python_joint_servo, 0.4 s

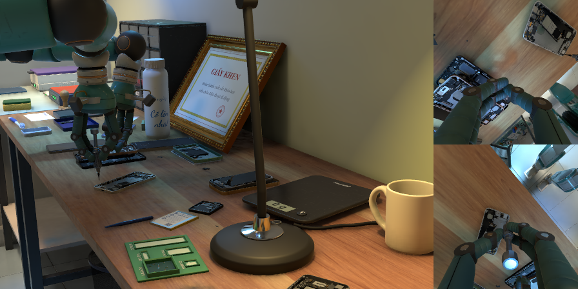R joints 114 52 -86 105 94 -79 -61, 477 -75 75, 0 0 -100, -75 66 0, 4, tips 0 -11 144, 12 10 146, -12 11 146. L joints 100 38 -64 66 -84 96 -89, 552 70 52, -28 -13 -95, -70 -65 29, 0, tips 0 5 145, 12 -3 147, -12 -5 146. Torso joints 384. Base. Camera 172 -1256 391, 43 87 -25, 90 -45 -2
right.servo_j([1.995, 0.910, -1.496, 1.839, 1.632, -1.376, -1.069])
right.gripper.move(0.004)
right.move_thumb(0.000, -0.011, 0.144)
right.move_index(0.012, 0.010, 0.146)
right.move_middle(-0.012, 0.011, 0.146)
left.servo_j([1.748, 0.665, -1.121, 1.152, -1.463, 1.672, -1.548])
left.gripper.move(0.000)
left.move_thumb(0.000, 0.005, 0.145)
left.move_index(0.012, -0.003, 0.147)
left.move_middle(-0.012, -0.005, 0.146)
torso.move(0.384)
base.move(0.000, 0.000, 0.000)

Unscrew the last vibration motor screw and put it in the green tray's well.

right.servo_j([2.021, 0.916, -1.522, 1.852, 1.641, -1.362, -0.240])
right.gripper.move(0.000)
right.move_thumb(0.000, 0.010, 0.134)
right.move_index(0.012, -0.004, 0.140)
right.move_middle(-0.012, -0.007, 0.137)
left.servo_j([1.751, 0.668, -1.120, 1.156, -1.462, 1.675, -1.545])
left.move_thumb(0.000, 0.003, 0.144)
left.move_index(0.012, -0.001, 0.146)
left.move_middle(-0.012, -0.004, 0.145)
torso.move(0.383)
